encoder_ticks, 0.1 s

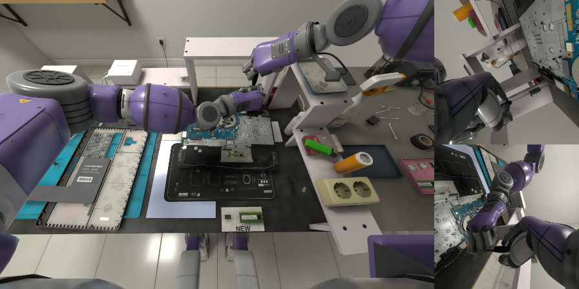R joints 143 53 -125 109 114 -22 -71, 556 -123 205, 58 5 -81, -11 99 -1, 21, tips 15 29 125, 23 65 126, 7 64 125, -10 40 66. L joints 101 23 -109 98 -50 -32 42, 566 -125 141, 95 -29 -15, 29 96 -5, 0, tips 17 -36 106, 19 -54 109, 7 -45 66, -10 -42 58. Torso joints 380. Base. Head 0 63. Camera 164 0 499, 46 0 -89, 0 -100 0
3677,2651,622,3289,3348,1792,1243,21,15,29,125,23,65,126,7,64,125,-10,40,66,3201,2309,813,3167,1482,1680,2523,0,17,-36,106,19,-54,109,7,-45,66,-10,-42,58,380,0,0,2048,2047,2764

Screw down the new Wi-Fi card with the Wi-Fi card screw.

3539,2670,797,3193,3510,1613,938,20,15,29,125,23,65,126,7,64,125,-10,40,65,3199,2309,813,3166,1479,1682,2524,0,22,-59,91,25,-31,89,7,-45,65,-10,-42,58,380,0,0,2048,2047,2763
